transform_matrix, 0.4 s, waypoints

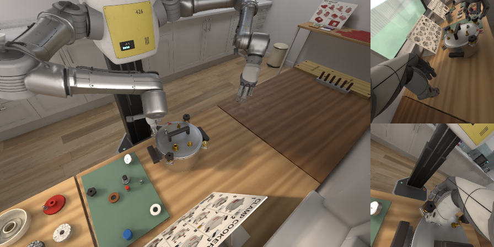R 470 -126 159, 1 1 -100, -92 39 0, 40, tips 14 23 134, 26 79 136, 7 79 136, -11 43 71. L 603 271 231, 0 0 -100, -57 82 0, 32, tips 15 -27 135, 26 -74 136, 7 -75 136, -11 -43 71. Base. Camera 956 -342 703, -55 44 -71, 61 79 2
right matrix: -0.391 -0.920 0.008 0.470 -0.920 0.391 0.013 -0.126 -0.015 -0.002 -1.000 0.159; gripper: 0.040; thumb: 0.014 0.023 0.134; index: 0.026 0.079 0.136; middle: 0.007 0.079 0.136; ring: -0.011 0.043 0.071
left matrix: -0.818 -0.575 -0.001 0.603 -0.575 0.818 -0.003 0.271 0.002 -0.001 -1.000 0.231; gripper: 0.032; thumb: 0.015 -0.027 0.135; index: 0.026 -0.074 0.136; middle: 0.007 -0.075 0.136; ring: -0.011 -0.043 0.071
base: 0.000 0.000 0.000

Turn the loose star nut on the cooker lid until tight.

right matrix: 0.473 -0.881 0.002 0.469 -0.881 -0.473 -0.003 -0.127 0.003 -0.001 -1.000 0.159; gripper: 0.033; thumb: 0.014 0.027 0.134; index: 0.025 0.073 0.136; middle: 0.007 0.074 0.136; ring: -0.011 0.044 0.071
left matrix: -0.819 -0.574 -0.001 0.603 -0.574 0.819 -0.003 0.271 0.002 -0.003 -1.000 0.232; thumb: 0.014 -0.027 0.134; middle: 0.007 -0.075 0.135
